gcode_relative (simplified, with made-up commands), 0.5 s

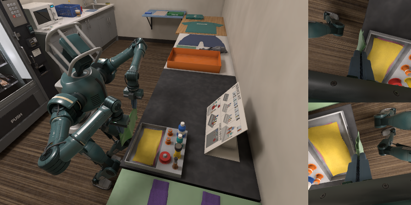R 340 -207 183, 0 12 -99, -100 2 0, 3. L 345 -3 182, -1 -10 -99, 100 -2 -1, 2. Base. Camera 656 -734 863, -19 75 -64, 97 23 -2

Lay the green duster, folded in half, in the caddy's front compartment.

T1 G91 G1 X-1.3 Y-30.9 Z-0.1 A0.0 B0.0 C0.0 S1.1
T2 G91 G1 X-0.1 Y-30.5 Z0.1 A0.0 B0.0 C0.0 S0.4
